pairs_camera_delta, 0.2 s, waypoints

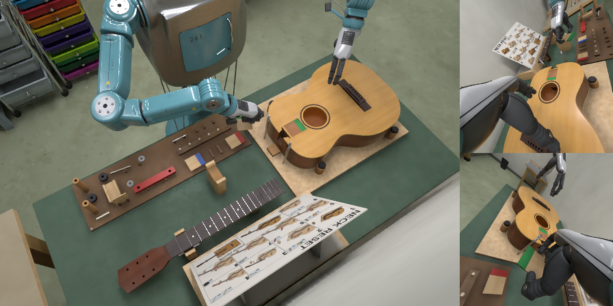R 46 -99 1086, -3 43 90, 99 -11 8, 28, tips 16 17 107, 16 77 108, 6 44 63. L 349 -287 1107, 0 44 90, 23 -87 43, 96, tips 15 12 123, 21 -106 124, 4 -106 125. Base. Camera 1089, 0 -45 -89

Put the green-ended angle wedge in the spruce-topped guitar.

R: position x=+44 y=-9 z=-12 rotation rx=-0.6 ry=+7.4 rz=+14.7 grip=-16 thumb thumb_x=+0 thumb_y=+5 thumb_z=-1 index index_x=+1 index_y=-5 index_z=-1 middle middle_x=+0 middle_y=+0 middle_z=+0 | L: position x=+0 y=+0 z=+0 rotation rx=+0.0 ry=+0.0 rz=+0.0
